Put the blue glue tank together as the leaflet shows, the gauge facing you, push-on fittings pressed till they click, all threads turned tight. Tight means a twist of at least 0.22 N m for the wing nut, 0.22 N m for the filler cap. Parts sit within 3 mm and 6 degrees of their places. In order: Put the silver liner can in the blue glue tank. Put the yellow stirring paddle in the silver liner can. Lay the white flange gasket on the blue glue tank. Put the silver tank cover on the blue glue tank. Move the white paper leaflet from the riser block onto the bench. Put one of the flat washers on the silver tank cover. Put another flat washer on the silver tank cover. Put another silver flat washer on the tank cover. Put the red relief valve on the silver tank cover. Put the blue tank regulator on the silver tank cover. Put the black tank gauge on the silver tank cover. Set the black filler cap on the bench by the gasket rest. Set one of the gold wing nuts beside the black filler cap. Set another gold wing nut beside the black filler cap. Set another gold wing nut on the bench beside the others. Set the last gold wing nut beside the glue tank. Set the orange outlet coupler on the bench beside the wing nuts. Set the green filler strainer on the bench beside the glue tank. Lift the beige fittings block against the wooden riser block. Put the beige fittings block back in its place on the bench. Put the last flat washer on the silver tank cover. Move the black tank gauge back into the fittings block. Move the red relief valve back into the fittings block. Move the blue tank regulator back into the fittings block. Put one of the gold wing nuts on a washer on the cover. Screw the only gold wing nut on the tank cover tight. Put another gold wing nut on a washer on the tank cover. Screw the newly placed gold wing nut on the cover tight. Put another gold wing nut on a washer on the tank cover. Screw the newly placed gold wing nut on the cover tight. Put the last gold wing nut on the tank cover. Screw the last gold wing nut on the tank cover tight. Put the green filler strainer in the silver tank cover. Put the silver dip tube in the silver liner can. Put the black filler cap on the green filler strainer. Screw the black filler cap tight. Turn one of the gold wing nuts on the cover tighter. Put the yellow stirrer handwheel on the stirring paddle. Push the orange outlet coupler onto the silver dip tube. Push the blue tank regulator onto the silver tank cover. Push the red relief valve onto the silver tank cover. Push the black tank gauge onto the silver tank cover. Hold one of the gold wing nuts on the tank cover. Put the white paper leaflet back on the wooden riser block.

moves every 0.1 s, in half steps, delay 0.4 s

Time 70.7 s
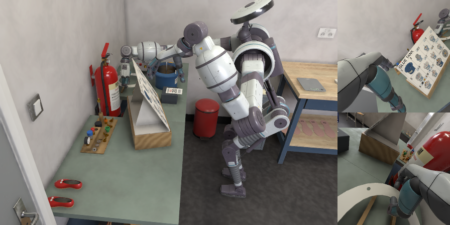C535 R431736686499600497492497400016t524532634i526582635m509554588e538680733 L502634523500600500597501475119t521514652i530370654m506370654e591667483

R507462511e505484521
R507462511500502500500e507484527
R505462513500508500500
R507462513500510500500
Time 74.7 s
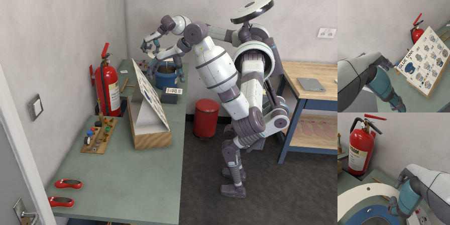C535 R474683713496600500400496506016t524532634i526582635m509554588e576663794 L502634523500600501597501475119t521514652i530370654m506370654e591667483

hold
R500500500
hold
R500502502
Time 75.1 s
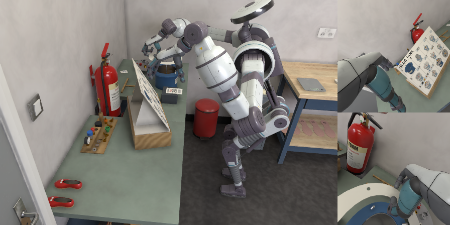C535 R475688712497600500401497510016t524532634i526582635m509554588e577665794 L502634523500600500597501475119t521514652i530370654m506370654e591667483

R503514512
R504528524501500498500e518506514
R506538531501500496500e523508517
R507538533e525510516
R506540531501500496500e524514514
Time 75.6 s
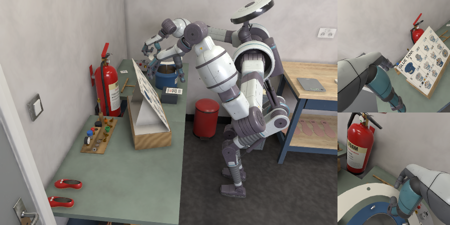C535 R475688712497600500401497510016t524532634i526582635m509554588e577665794 L502634523500600500597501475119t521514652i530370654m506370654e591667483

R505540528e524514514
R504536524
R502532516
R503528512
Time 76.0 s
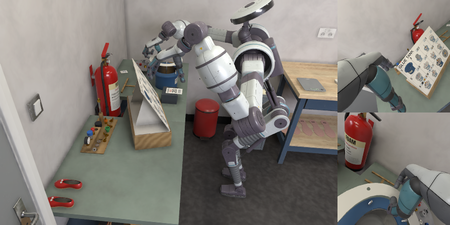C535 R476693717498600501400498510016t524532634i526582635m509554588e581667797 L502634523500600501597501475119t521514652i530370654m506370654e591667483

R502528508
R501518506
hold
R500498500
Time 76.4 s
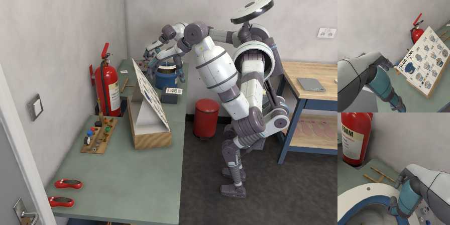C535 R477702722500600501400500510016t524532634i526582635m509554588e585670799 L502634523500600501597501475119t521514652i530370654m506370654e591667483

hold
hold
hold
hold
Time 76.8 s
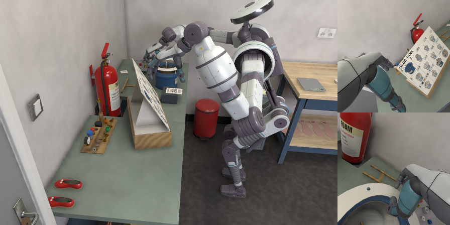C535 R477706724500600501400500510016t524532634i526582635m509554588e587672800 L502634523500600500597501475119t521514652i530370654m506370654e591667483

R500498502
hold
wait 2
R500500500
R500502502501500498500
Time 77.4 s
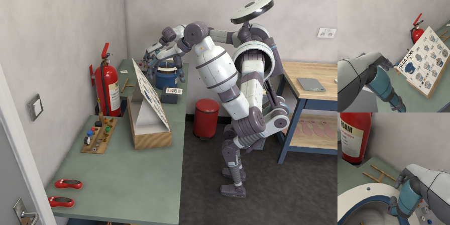C535 R477706724500600501400499510016t524532634i526582635m509554588e586672800 L502634523500600500597501475119t521514652i530370654m506370654e591667483

R500504502
R500504502
R500506500
R500506500
R500508500
R500510500
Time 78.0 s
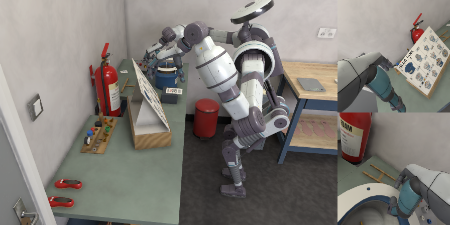C535 R477706724500600502400500510016t524532634i526582635m509554588e586672800 L502634523500600500597501475119t521514652i530370654m506370654e591667483

R500512500
R500510500
R500510502
R502510500
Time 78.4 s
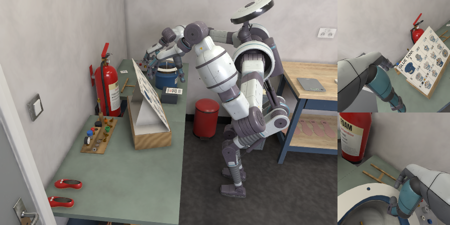C535 R477707724500600502400500510016t524532634i526582635m509554588e587673800 L502634523500600500597501475119t521514652i530370654m506370654e591667483

R502512500
R500510500
R500512500
R500512500
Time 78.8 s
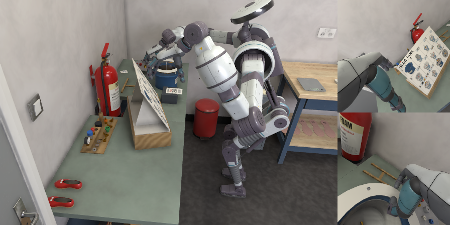C535 R477710724500600502400500510016t524532634i526582635m509554588e587674800 L502634523500600500597501475119t521514652i530370654m506370654e591667483

R500512500
R500510500e503496503
R500510500
R500508500
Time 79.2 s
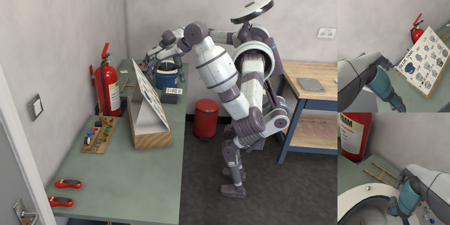C535 R477712724500600502400500510016t524532634i526582635m509554588e587675800 L502634523500600500597501475119t521514652i530370654m506370654e591667483

R500506500
hold
hold
hold
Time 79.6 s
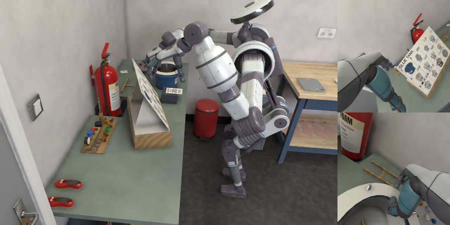C535 R478714724500600502400500510016t524532634i526582635m509554588e588675800 L502634523500600500597501475119t521514652i530370654m506370654e591667483

Rt500501499i500498500
Rt499500500i500499500
Rt500499500i500501500
Rt500499500
Rt500499500i500502500
Rt500498500i500502500
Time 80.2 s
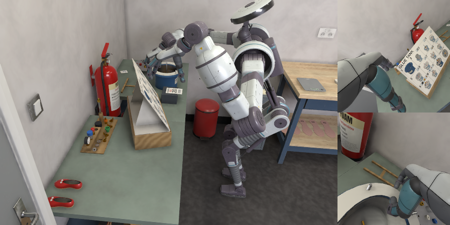C535 R477715724500600502400500510017t524532634i526582635m509554588e588675800 L502634523500600500597501475119t521514652i530370654m506370654e591667483

Rt500494500i499506500
Rt500491501i499507500m500500502
Rt500496499i499506500m500500503
Rt500500499m500500504
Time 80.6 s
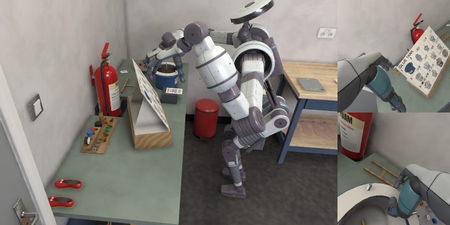C535 R477715724501600502400500510018t524530634i526583635m509554588e588675800 L502634523500600500597501475119t521514652i530370654m506370654e591667483

hold
hold
R500486500
R500462500
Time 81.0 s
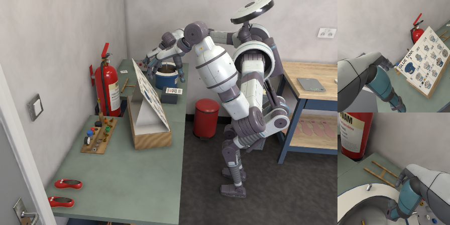C535 R478715724501600502400500510029t524523634i525590635m509554590e588675800 L502634523500600500597501475119t521514652i530370654m506370654e591667483

R500442500
R500438500
R500454500
hold
R500496500
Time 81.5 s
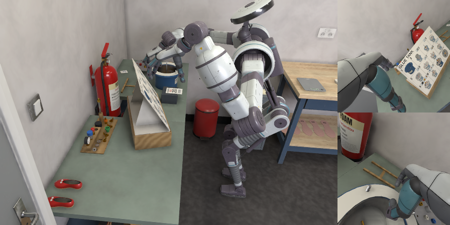C535 R478712724501600502400501510027t524525633i525591635m509554592e587674800 L502634523500600500597501475119t521514652i530370654m506370654e591667483

hold
hold
Rt500500501i499502502m500500501
Rt500494509i499509511m499501514
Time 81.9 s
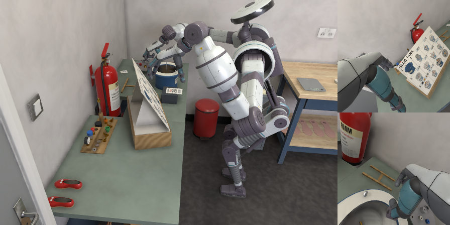C535 R478703724500600502400500510027t524525633i525591635m509554592e586671800 L502634523500600500597501475119t521514652i530370654m506370654e591667483

Rt501480518i501524518m498515539
Rt499469518i504531516m497550557
Rt500468509i505525507m498566547
Rt497480502i505512501m499555523
Rt498491499i503506499m500534504
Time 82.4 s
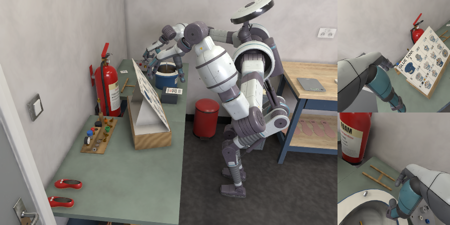C535 R478703724501600502400500510030t524524635i524594639m509554596e586671800 L502634523500600500597501475119t521514652i530370654m506370654e591667483

Rt498497499m500516499
hold
hold
hold
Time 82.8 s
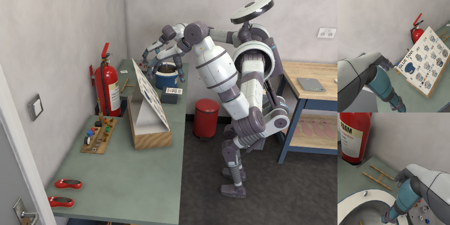C535 R478703724501600502400501510111t524489652i529626654m506615655e586671800 L502634523500600500597501475119t521514652i530370654m506370654e591667483

R497476511500506500500t500507501i500498500m500498500
R494454524500516500500t500511502i500494501m500494501e497474503
R488450551498526500500t500513501i500492500m500491500e501470506
R484466574500532500500t499512501i500493499m500489500e509478510
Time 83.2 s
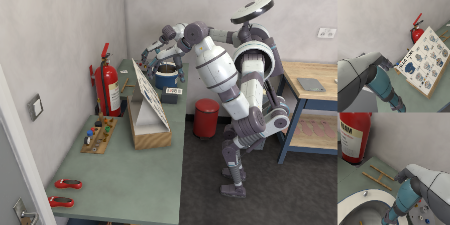C535 R478703724501600502400500510119t522487652i530629654m506630654e586671800 L502634523500600500597501475119t521514652i530370654m506370654e591667483

R481488587500538500500t499512500m500489500e511488510
R482502583500540500500t499511500i500495499m500489500
R484510572500540500500t500512500i500493500m500489500
R485514564502540500500t500512500i500491500m500489500
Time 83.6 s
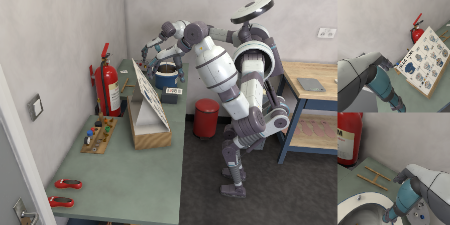C535 R476696729501600501402500520106t522496653i530620656m506625655e586667800 L502634523499600500597501475119t521514652i530370654m506370654e591667483

R485516555502542501500t500510500i500489500m500489500
R488516551502542501500t500509500i500489500m500489500
R488518549500540500500t500508500i500489500m500488500
R490518548500540500500t500501500i500489500m500494500e485500489
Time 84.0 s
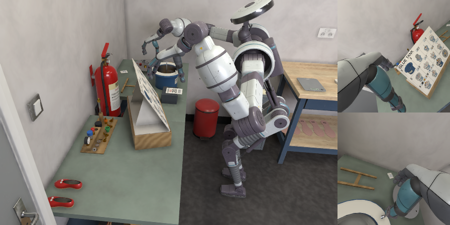C535 R473695746501600500411501545082t521510653i530613655m506611654e587666802 L502634523499600500597501475119t521514652i530370654m506370654e591667483

R489518546502540500500t500501500i500495500m500495500
R489516546502540500500t500502500i500495500m500497500
R491520544502540500500t501505499i500497499
R491520544502540500500t501500500i500498500m500499500
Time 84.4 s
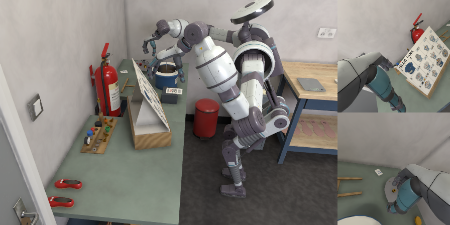C535 R470698757501600500428501569057t521522653i530599655m506598655e585667800 L502634523499600500597501475119t521514652i530370654m506370654e591667483

R489520544502540500500t500501500i500499500m500499500
R489520544500540500500t500499500e477502483
R489520546500540500500
R490520550502542501500
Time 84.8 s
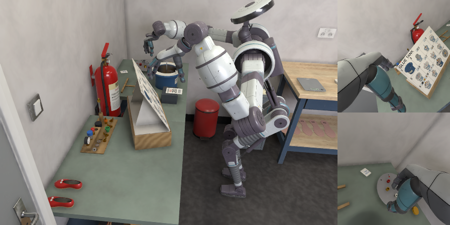C535 R468701765501600499447501585049t521523653i530593655m506593655e582668797 L502634523500600500597501475119t521514652i530370654m506370654e591667483

R489524552502542500500
R487528555502540500500
R487532561502540500500
R486538566502540501500e476506477
